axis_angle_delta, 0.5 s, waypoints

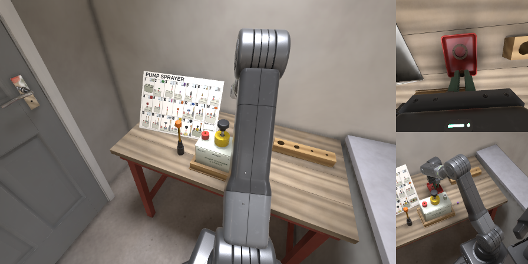R 619 91 74, 0 0 -100, 0 -100 0, 11. Base. Camera -90 34 676, 69 30 -66, 40 -92 0

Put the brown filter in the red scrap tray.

position: -0.1 0.1 -1.3; gripper: 0.1
base: 0.0 0.0 0.0
